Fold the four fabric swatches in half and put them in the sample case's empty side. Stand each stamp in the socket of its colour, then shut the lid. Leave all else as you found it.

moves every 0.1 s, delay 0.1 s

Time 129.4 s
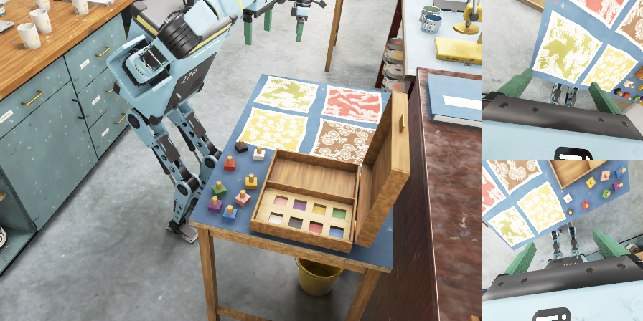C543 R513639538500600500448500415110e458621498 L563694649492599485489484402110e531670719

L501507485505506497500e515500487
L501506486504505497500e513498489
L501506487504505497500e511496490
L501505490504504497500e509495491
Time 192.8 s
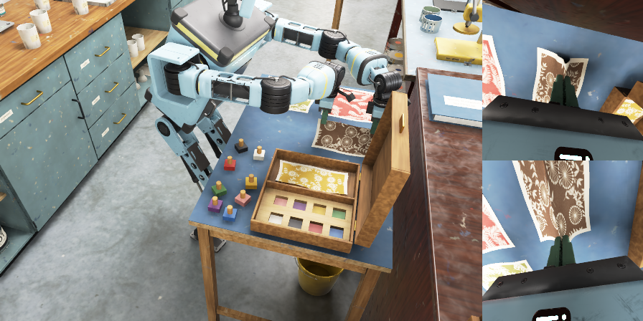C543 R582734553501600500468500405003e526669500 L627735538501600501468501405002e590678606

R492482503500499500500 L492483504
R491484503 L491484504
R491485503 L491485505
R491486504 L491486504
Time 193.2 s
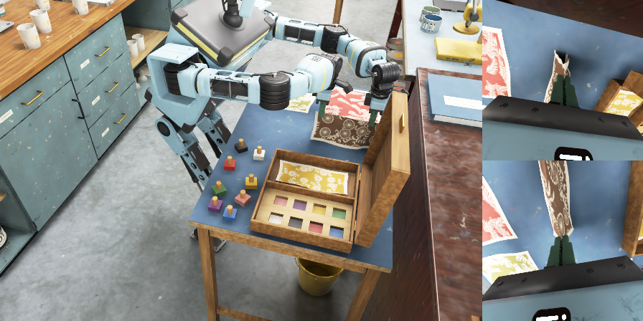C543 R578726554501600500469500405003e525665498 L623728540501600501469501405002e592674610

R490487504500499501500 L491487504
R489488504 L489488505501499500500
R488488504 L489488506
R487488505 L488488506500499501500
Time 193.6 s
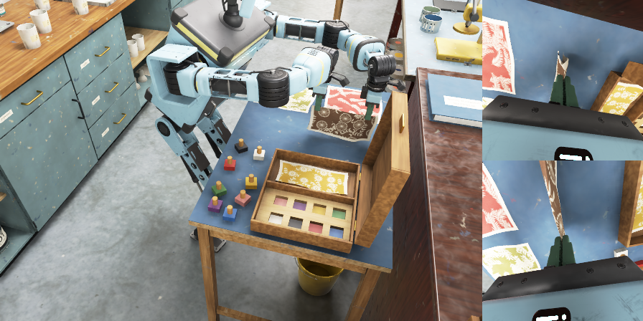C543 R574720556500600500470500405003e524661497 L619722542501600501470501405002e594671614

R487488505500499500500 L487488506
R486489505 L486489506500499500500
R484490506501499501500 L485490507
R483490506501499501500e497491497 L484490508
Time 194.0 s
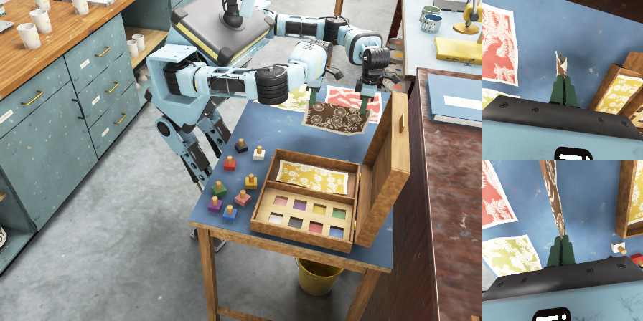C543 R568715558501600500471500404003e523658495 L613717544500600501471501404002e595669618

R484491506 L484491507
R485492506 L485492506500499501500
R486494506500499500500 L486494506
R489496504 L489496505
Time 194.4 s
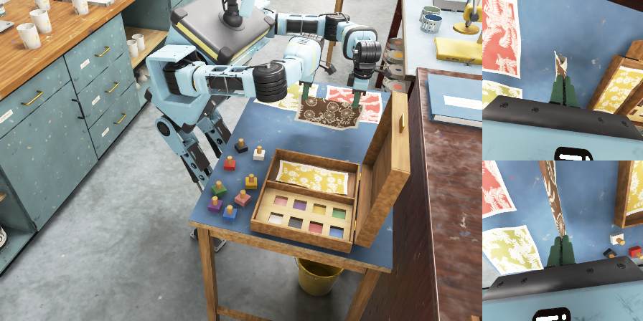C543 R561711560500600500472500404003e521655494 L607713547500600501472501404002e596668622

R492497503 L493498504
L497499502
hold
hold
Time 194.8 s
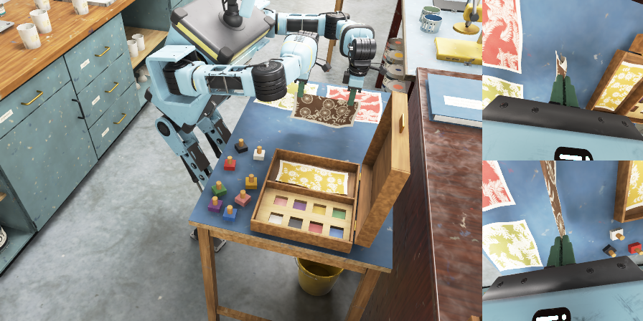C543 R557710562500600500472500404003e521653494 L603712549500600501472501404002e596668624

hold
hold
hold
hold
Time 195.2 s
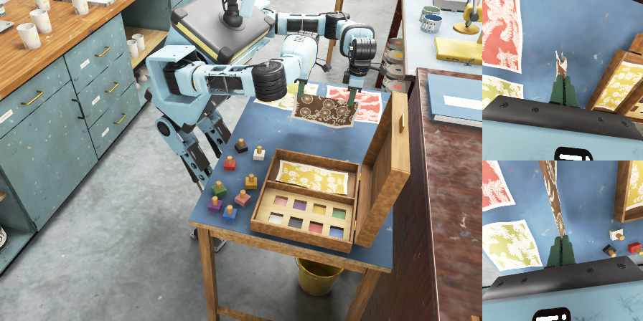C543 R557710562500600500472500404003e521653494 L603712549500600501472501404002e596668624

hold
hold
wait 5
B500499500
B501495500
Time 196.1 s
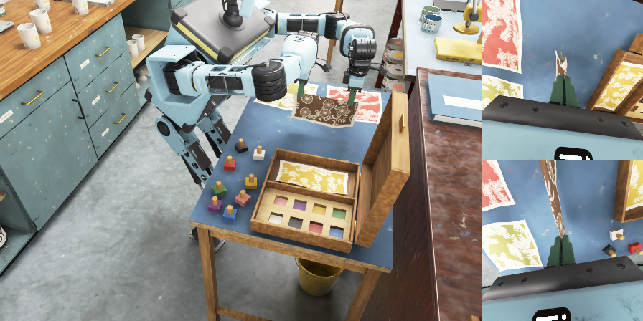C543 R557710562500600500472500404003e521653494 L603712549500600501472501404002e596668624

B503490500
B504484500
B506479501
B507475501
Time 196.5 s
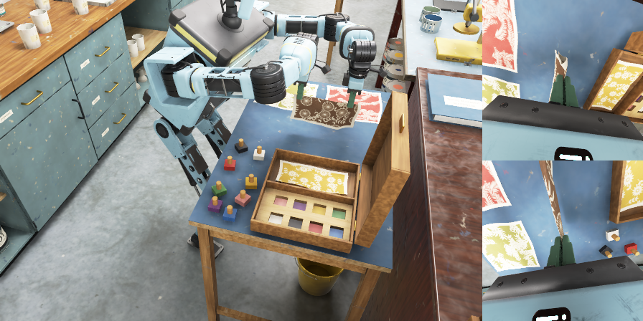C543 R556710557500600500472500404003e520653490 L602712544500600501472501404002e595668620

B508472501
B508468501
B509466501
B509465500
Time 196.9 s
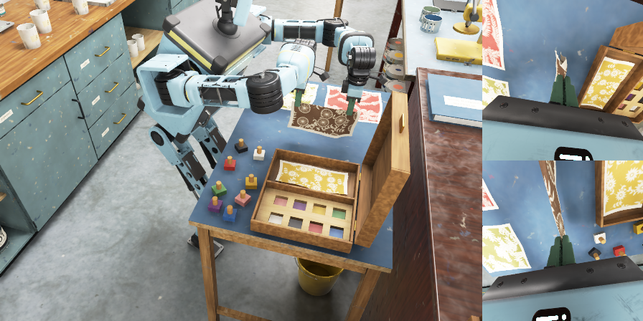C543 R552710544500600500473500404003e517653478 L598712531500600501473501404002e591668608

B510464500
B510464501
B509466501
B508468501
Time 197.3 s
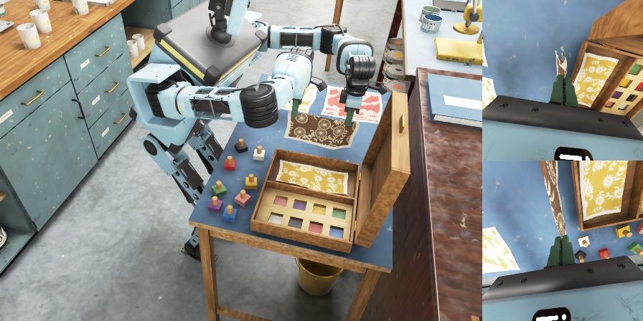C543 R548710528500600500473500404003e512653462 L594712516500600501473501404002e587668593

B508471501
B507474501
B506478500
B505483500
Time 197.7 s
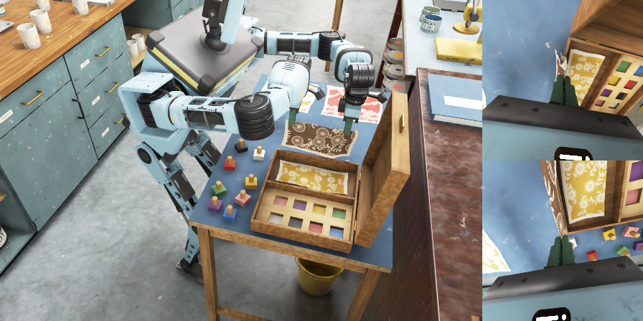C543 R544710516500600500473500404003e509653449 L590712504500600501473501404002e583668580

B503489500
B501494501
hold
hold
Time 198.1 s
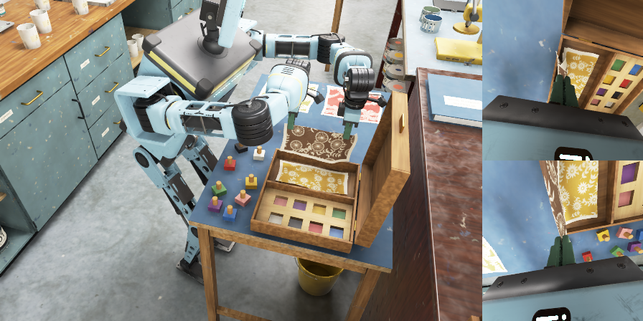C543 R543710512500600500473500404003e508654444 L589712500500600501473501404002e581668575

hold
L500500500
hold
hold
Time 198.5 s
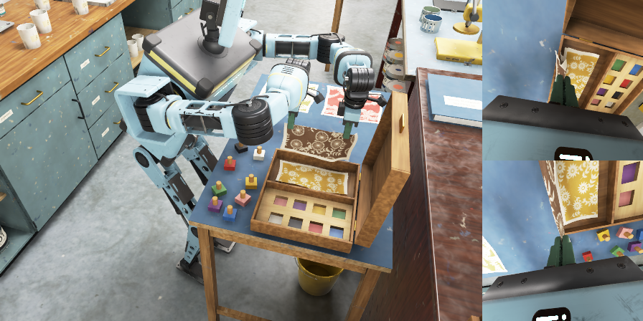C543 R543710512500600500473500404003e508653444 L589712500500600501473501404002e582668575

hold
hold
hold
hold
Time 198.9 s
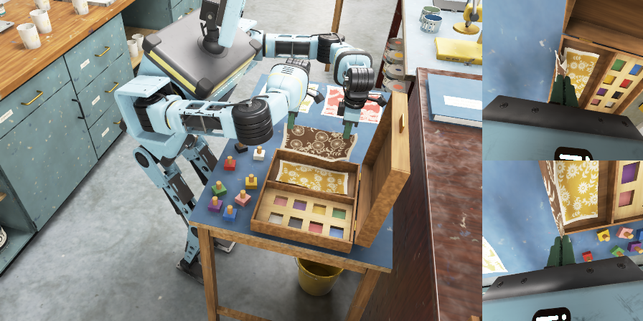C543 R543710512500600500473500404003e508653444 L589712500500600501473501404002e582668575

hold
hold
hold
hold
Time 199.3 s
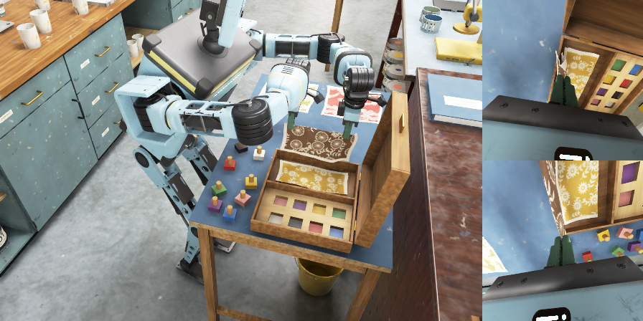C543 R543710512500600500473500404003e508653444 L589712500500600501473501404002e582668575

hold
hold
hold
hold
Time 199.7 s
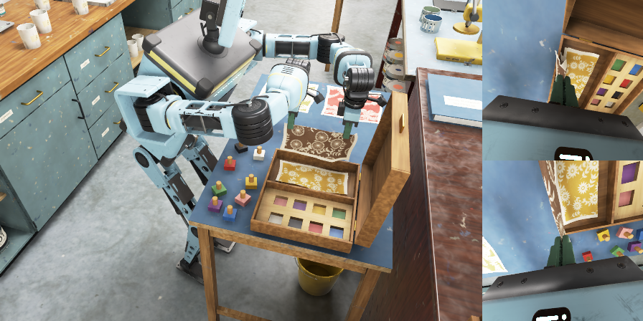C543 R543710512500600500473500404003e508653444 L589712500500600501473501404002e582668575

hold
hold
R502501499 L502502498
R504503497 L503504496
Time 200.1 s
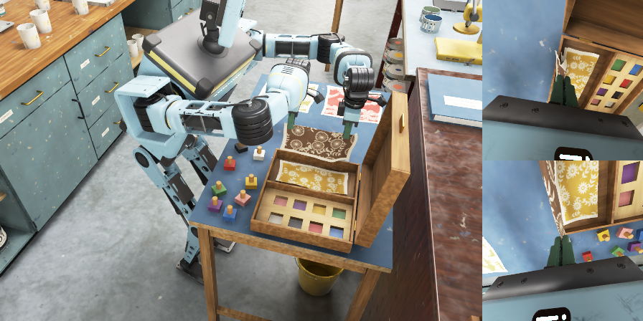C543 R543710512500600500473500404003e508653444 L589712500500600501473501404002e582668575

R505506497 L504506495
R505508497500501500500 L504508496499501500500
R503510498 L503510498
R501511500 L501511499
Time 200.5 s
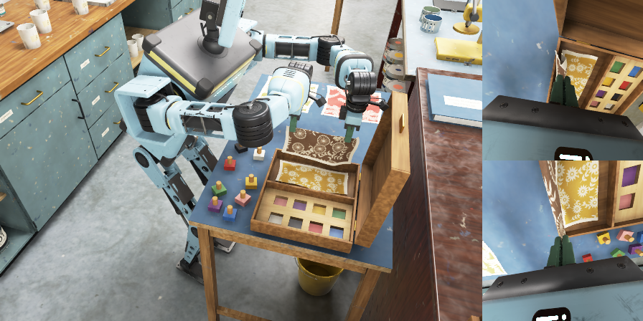C543 R545713511500600500473500404003e508655444 L591715498499600500472500404002e581669573

R499512500 L500512500
R499513500 L500513500
R500513500 L500512500
R500512500 L500512499
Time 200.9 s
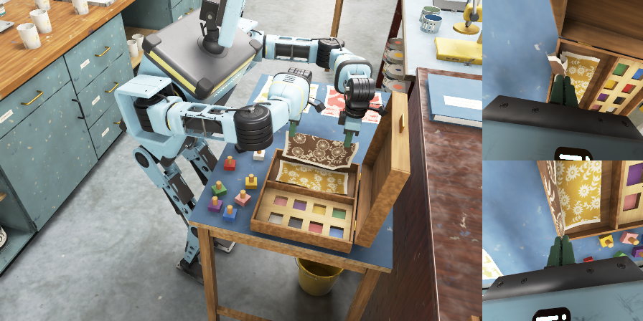C543 R545718511500600500472500404003e508658444 L591720498500600500472500404002e581671574

R499511498501500500500 L500512498501500499500
R499511496502500499500 L499511497502500499500
R498511495502500499500 L498510495502500499500
R498510494502500499500 L498509493502500499500
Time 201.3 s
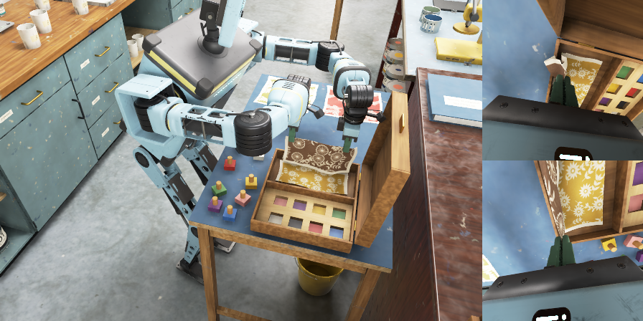C543 R545723510501600502472502404003e508661442 L591725497500600502472502404002e581674572

R498508493503500499500 L498508492503500499500
R498507492503500500500 L497508492503500499500
R497507491503500500500 L497508491503500499500
R497507491503500499500 L497507491
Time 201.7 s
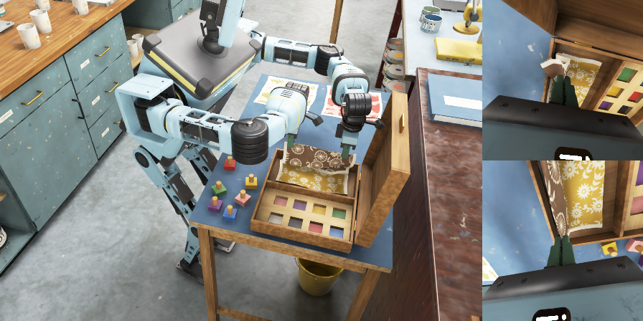C543 R544727507502600506472506404003e506664438 L590729494502600506472506404002e580675567

R497507491 L497507491502500500500
R498507491502500499500 L497507492503500499500
R498508492503500499500 L498507492503500499500
R497508492504500499500 L498508491503500499500
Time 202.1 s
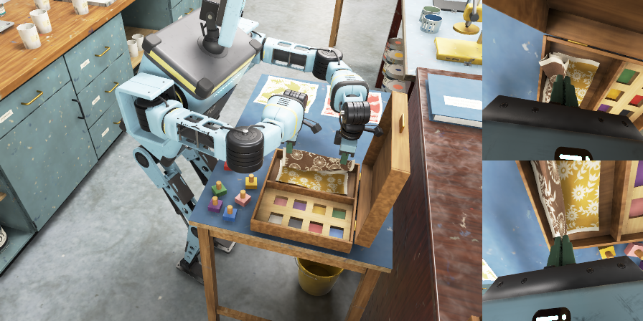C543 R543730503503599510472510404003e503667432 L588732490503599510472510404002e578676561

R497507492503500499500 L497508491503500499500
R497507492503500499500 L497508492503500499500
R498508492503500500500 L498508493503500499500
R498508492503500500500 L498508492503500499500
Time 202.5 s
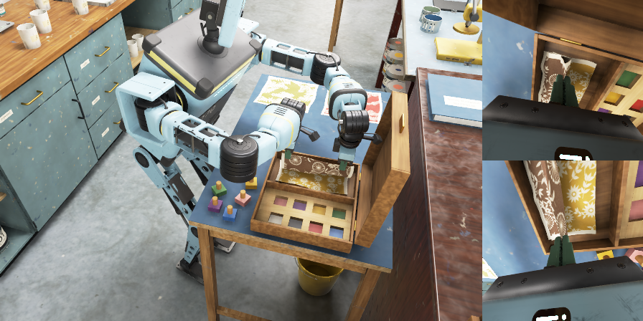C543 R542733499504599514473515405003e499670427 L587735486504599515473515405002e575677555

R498508492503500499500 L498508492503500499500
R498508492503500499500 L497508492503500499500
R498508492503500499500 L497508492503500499500
R497508492503500499500e491503492 L497508492502500499500
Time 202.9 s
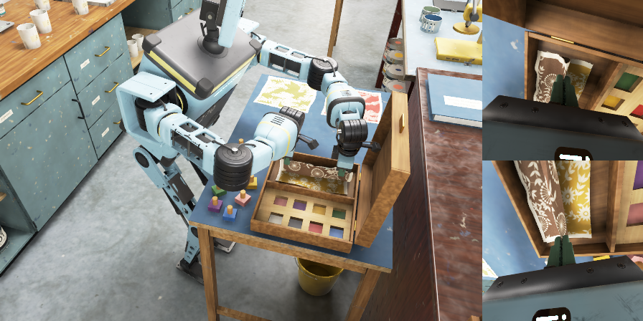C543 R541737496505598519473520406003e495673423 L587739483505598519473520406002e572678549

R497508492503500499500 L498508492502500499500
R498507492503500499500 L498508492503500499500
R498508492503500499500 L497508492503500499500
R498508492503500499500 L497508492503500499500
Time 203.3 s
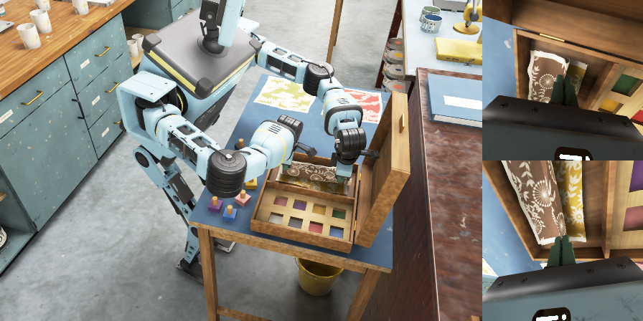C543 R540740492507597523473524407003e491675419 L586742479507597523473524407002e567680542

R497508493503500499500 L498508492503500499500
R497508493503500499500 L498509492503500499500
R498508492 L498509492502500499500
R498508492502500500500 L497508493502500499500
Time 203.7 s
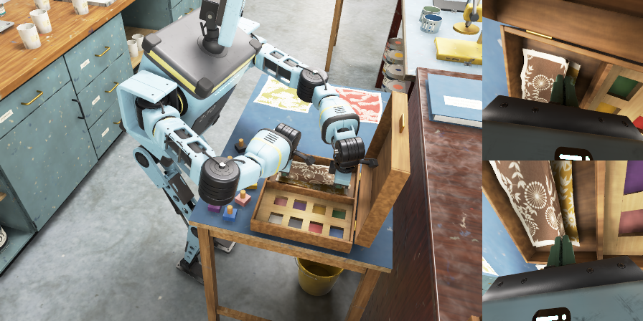C543 R539744489508596527473528408003e486679416 L585746476508596527474528408002e561682535

R498508493 L498507494
R499507494501500499500 L498507494501500500500
R499505496 L499506496501500500500
R499504497501500500500 L499504497
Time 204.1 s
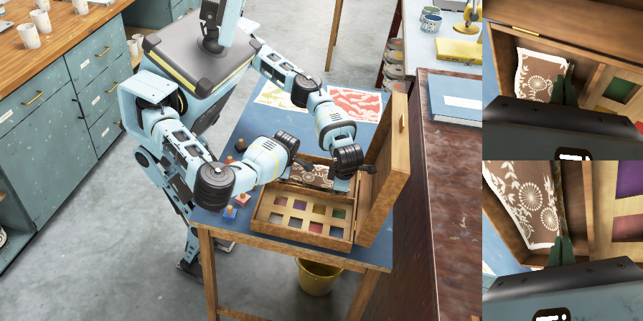C543 R538747486509595529474530408003e483681414 L584749473508595529474530408002e555684529

hold
hold
L500500500
hold
R500500500500500500513 L500500500500500500514
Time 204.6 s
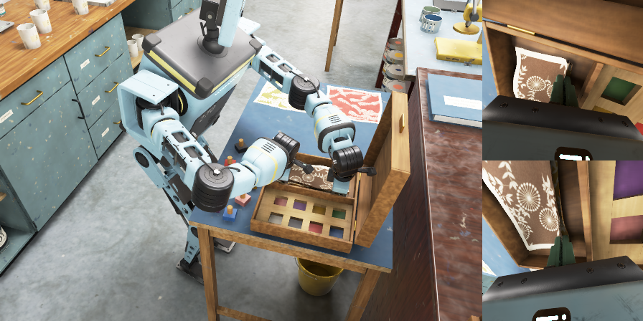C543 R538748486508595530474531409003e482682413 L584749472508595529474531409002e553684528

hold
hold
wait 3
R500499500
R500497499 L500497499
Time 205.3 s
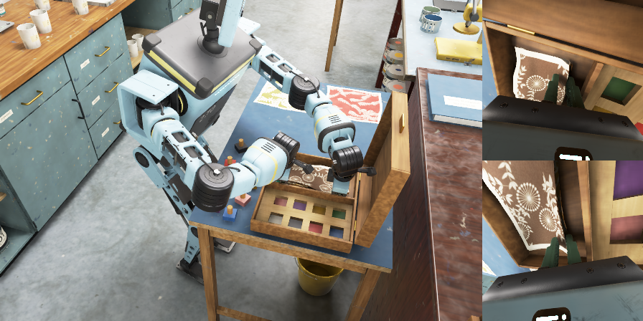C543 R538748486508595530474531409016e482682413 L584749472508595529474531409016e553684528

R499494498 L500494498
R499491497 L499491497
R499489497 L498489496
R499486496 L498486496
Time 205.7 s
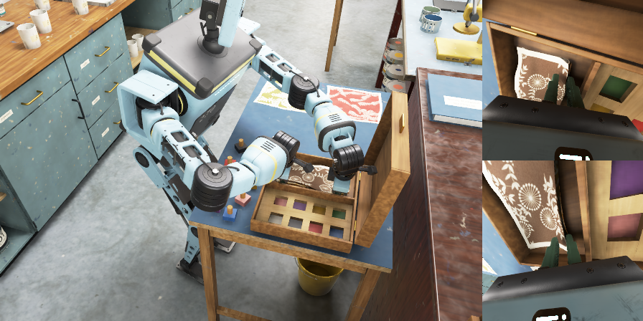C543 R538745485508595530474531409016e481680412 L584746471508595529474531408016e552682527

R499483495 L498483496
R499480496 L499481496
R499479498 L499479497
R500480499 L500479499
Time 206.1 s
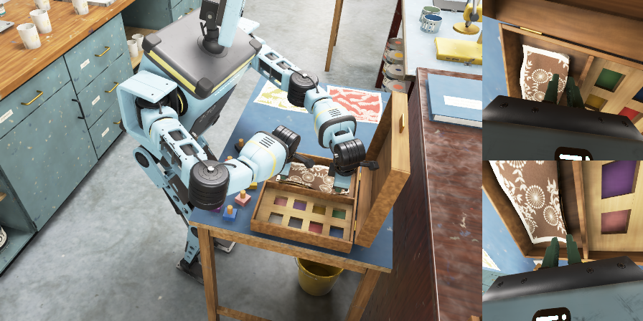C543 R537738483508595530474531409016e480677411 L583740470508595529474531408016e552679525

R500482499 L500481500
R500486500 L500486500
R500490500e499491499 L500491500
R499495500 L500496500
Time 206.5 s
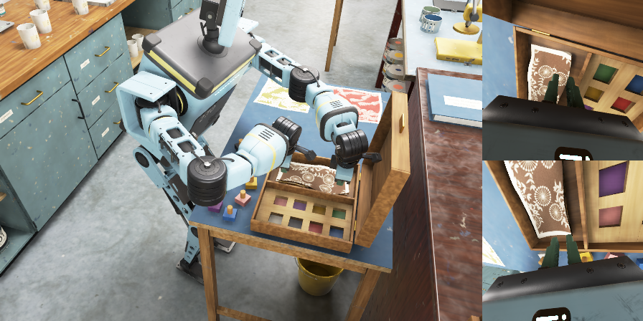C543 R537730483509595530474531409016e479673411 L583732469508595529474530408016e552675526

hold
hold
hold
B500501500
B498503500
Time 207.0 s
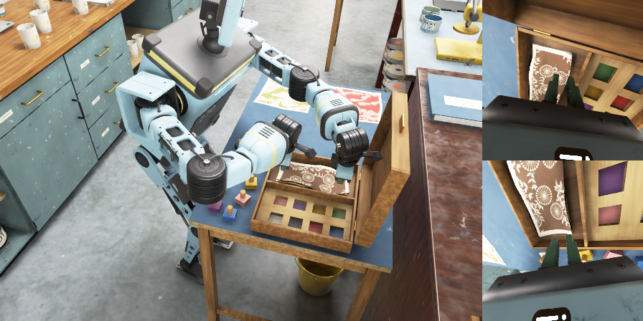C543 R537729483508595530474531409016e479672411 L583731469508595529474531408016e552674526

B496506500
R500500501 B494509500
B492513500
B491516500
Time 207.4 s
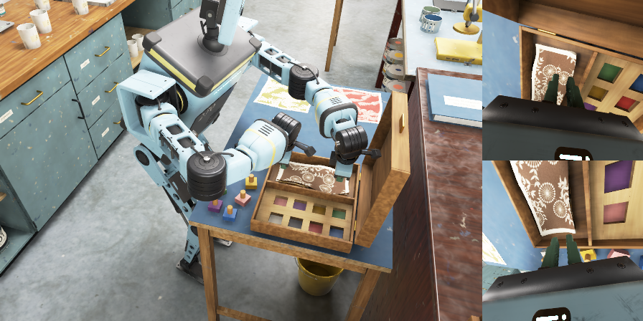C543 R537729486508595530474531409016e479672414 L583731473508595530474531408016e552674528

B489518499
B487521499
B485524500
L500499501 B484526500
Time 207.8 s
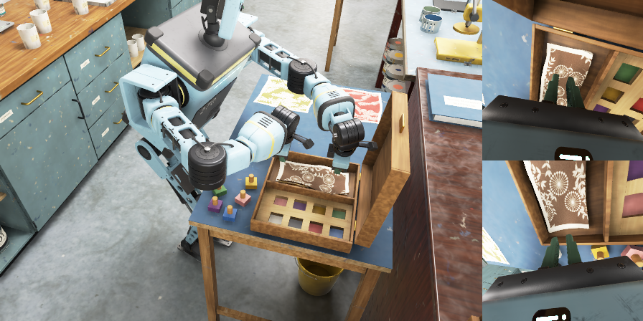C543 R537729496508595530473531409016e479672423 L582731482508595530474531409016e552674537

B483529499
B481531499
B480532500
B479534500
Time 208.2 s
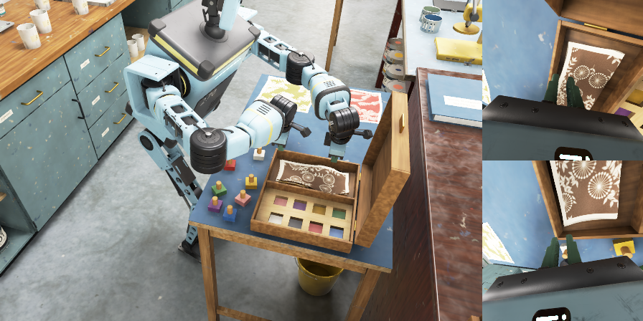C543 R537729511508595530473531409016e479672437 L582731498508595529474531409016e552674552

B478536499
B478537499
B477538499
B476538500
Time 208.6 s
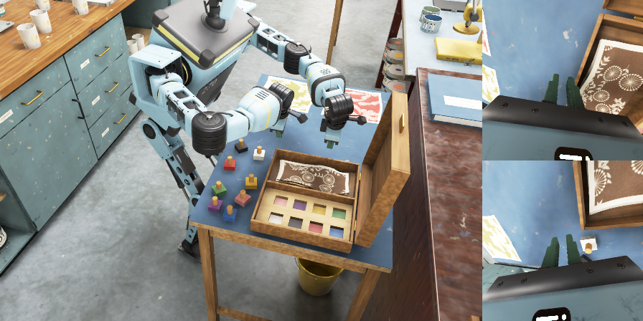C543 R536729529509595530473531409016e478672455 L582731516508595529473531409016e551674570

B476539500
B476539499
B476539499
B477539499
